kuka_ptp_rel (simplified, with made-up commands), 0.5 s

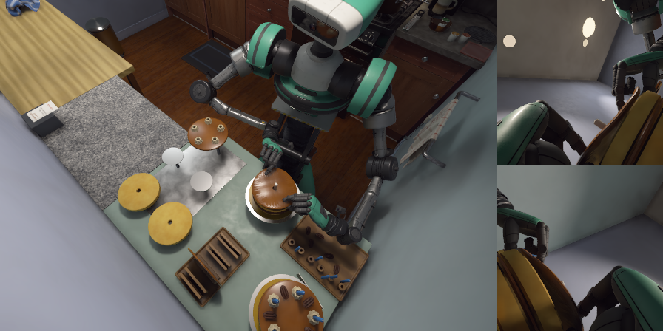R joints 61 41 -104 132 -63 -79 73, 417 11 161, 96 7 -27, 20 49 85, 1, tips 16 34 124, 16 56 126, 6 45 63, -10 43 56, -22 41 51. L joints 28 35 -16 84 142 -78 -111, 486 127 162, 28 -90 -33, 34 41 -84, 2, tips 16 -34 125, 16 -56 125, 7 -45 63, -10 -43 56, -22 -42 51. Torso joints 276. Base. Camera 790 142 887, -44 -24 -87, -50 87 1

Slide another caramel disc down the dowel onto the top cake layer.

R: PTP_REL {A1 -0.08, A2 2.14, A3 -0.31, A4 1.94, A5 -0.69, A6 0.17, A7 0.06}
R: GRIP(7.4)
R: SET_thumb({thumb_x 0.2, thumb_y -3.0, thumb_z -0.2})
R: SET_index({index_x 0.1, index_y 2.9, index_z 0.0})
L: PTP_REL {A1 1.18, A2 0.12, A3 0.34, A4 -1.76, A5 0.20, A6 -1.35, A7 0.30}
L: GRIP(6.0)
L: SET_thumb({thumb_x 0.4, thumb_y 2.0, thumb_z -1.0})
L: SET_index({index_x 0.0, index_y -1.6, index_z -0.1})
